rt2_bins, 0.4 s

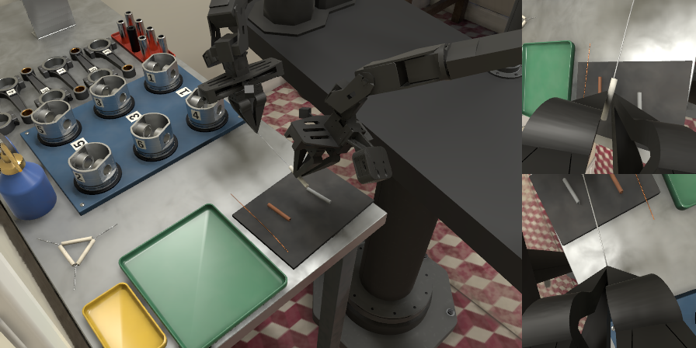R 397 -74 76, -2 32 -95, 100 0 -2, 0. L 392 72 78, 41 -21 -89, -91 -1 -42, 6. Camera 714 523 659, -33 -60 -72, -86 51 -4

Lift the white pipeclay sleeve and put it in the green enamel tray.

0 128 152 129 126 127 128 255 128 128 128 128 128 128 250
